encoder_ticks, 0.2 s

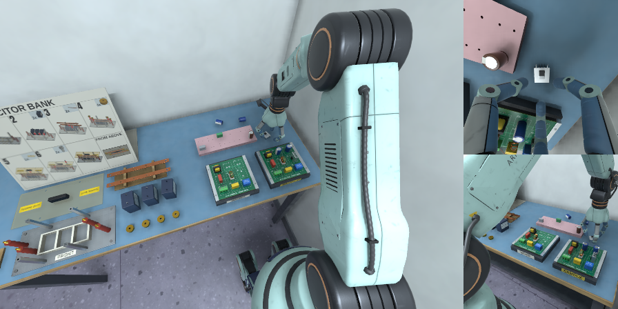R joints 12 37 96 3 39 83, 497 -115 839, 0 0 -100, -13 -99 0, 48, tips 0 -32 147, 28 16 147, -28 16 147. Torso joints 255. Base. Camera 41 191 1489, 52 -15 -84, -28 -96 0
2189,2464,3137,2079,2493,2992,48,0,-32,147,28,16,147,-28,16,147,255,0,0,2048

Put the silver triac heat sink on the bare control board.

2190,2469,3136,2080,2489,2990,48,0,-32,147,27,16,147,-28,16,146,255,0,0,2048
